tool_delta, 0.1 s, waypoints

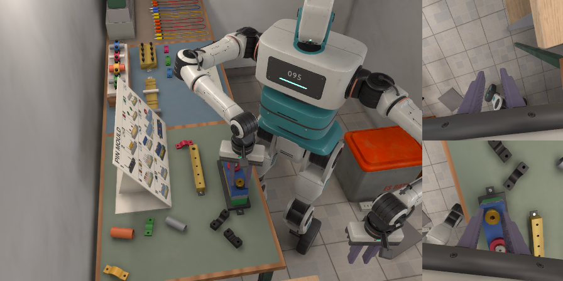R 93 984 742, 1 100 0, -98 1 18, 36. L 425 1022 496, 0 100 0, -100 0 0, 31. Base. Camera 1110, 0 73 69, 100 0 0

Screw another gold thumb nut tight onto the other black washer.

R500500500499500500464 L500500500499500500500 B500500500
